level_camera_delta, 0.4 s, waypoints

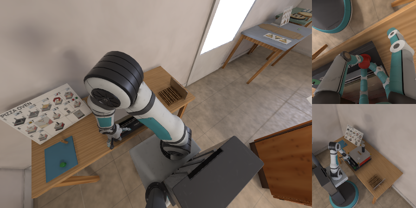R -288 775 252, -9 99 14, -66 -17 74, 23, tips 0 -17 144, 89 -29 145, 11 17 146, -12 17 146, -89 -29 145. Base. Camera 844, 0 83 56, 100 0 0

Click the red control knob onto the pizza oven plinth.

R500501501500499501503t500498500i501500500m501502500r499502500l500500500 B500501500
